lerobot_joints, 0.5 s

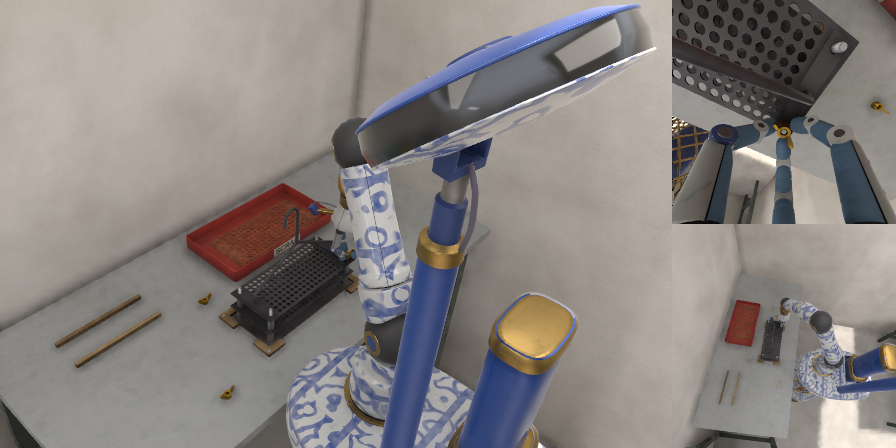R joints 18 29 -28 111 19 45 33, 385 -280 108, 0 0 -100, 0 -100 0, 18, tips 0 -17 146, 15 8 146, -14 8 145. Torso joints 527. Base. Camera -316 699 1130, 48 -63 -61, -76 -64 7
{"j1.pos": 18.0, "j2.pos": 29.3, "j3.pos": -28.1, "j4.pos": 110.6, "j5.pos": 18.9, "j6.pos": 44.8, "j7.pos": 33.5, "grip.pos": 13, "thumb_x.pos": 0.0, "thumb_y.pos": -17.1, "thumb_z.pos": 145.5, "index_x.pos": 15.3, "index_y.pos": 8.5, "index_z.pos": 145.8, "middle_x.pos": -14.5, "middle_y.pos": 7.5, "middle_z.pos": 145.4, "t1.pos": 526.5, "forward.pos": 0.0, "left.pos": 0.0, "turn_left.pos": 0.0}

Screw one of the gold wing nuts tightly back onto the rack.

{"j1.pos": 22.0, "j2.pos": 32.2, "j3.pos": -26.6, "j4.pos": 105.2, "j5.pos": 21.0, "j6.pos": 49.1, "j7.pos": 30.8, "grip.pos": 35, "thumb_x.pos": 0.0, "thumb_y.pos": -33.1, "thumb_z.pos": 146.4, "index_x.pos": 27.4, "index_y.pos": 15.3, "index_z.pos": 146.8, "middle_x.pos": -27.7, "middle_y.pos": 16.5, "middle_z.pos": 146.3, "t1.pos": 526.5, "forward.pos": 0.1, "left.pos": -0.2, "turn_left.pos": 0.0}
